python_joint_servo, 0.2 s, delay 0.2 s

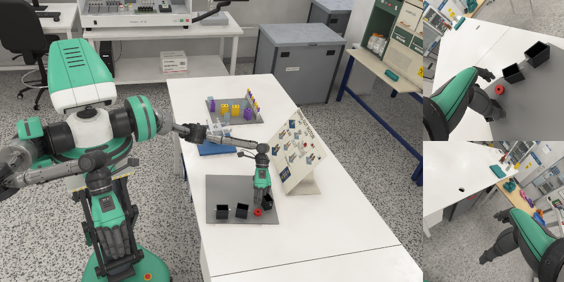R joints 106 23 -77 80 -110 91 -125, 556 -43 454, 0 0 -100, 100 0 0, 96, tips 15 -12 123, 21 106 124, 4 106 125, -13 107 122, -28 104 102. L joints -7 54 35 69 81 -82 -68, 344 622 101, -1 0 -100, -87 49 1, 84, tips 15 3 124, 24 -96 126, 7 -96 126, -10 -40 66, -21 -39 59. Torso joints 415. Base. Camera 1168 -127 1245, -68 40 -61, 48 88 5
right.servo_j([1.856, 0.406, -1.339, 1.403, -1.919, 1.589, -2.189])
right.gripper.move(0.096)
right.move_thumb(0.015, -0.012, 0.123)
right.move_index(0.021, 0.106, 0.124)
right.move_middle(0.004, 0.106, 0.125)
right.move_ring(-0.013, 0.107, 0.122)
right.move_little(-0.028, 0.104, 0.102)
left.servo_j([-0.117, 0.935, 0.611, 1.196, 1.406, -1.438, -1.179])
left.gripper.move(0.084)
left.move_thumb(0.015, 0.003, 0.124)
left.move_index(0.024, -0.096, 0.126)
left.move_middle(0.007, -0.096, 0.126)
left.move_ring(-0.010, -0.040, 0.066)
left.move_little(-0.021, -0.039, 0.059)
torso.move(0.415)
base.move(0.000, 0.000, 0.000)

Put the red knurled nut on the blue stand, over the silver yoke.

right.servo_j([1.857, 0.408, -1.338, 1.406, -1.918, 1.591, -2.187])
left.servo_j([0.221, 0.949, 0.294, 0.890, 1.407, -1.422, -1.411])
left.move_thumb(0.015, 0.002, 0.124)
left.move_middle(0.007, -0.097, 0.126)
left.move_little(-0.022, -0.039, 0.058)
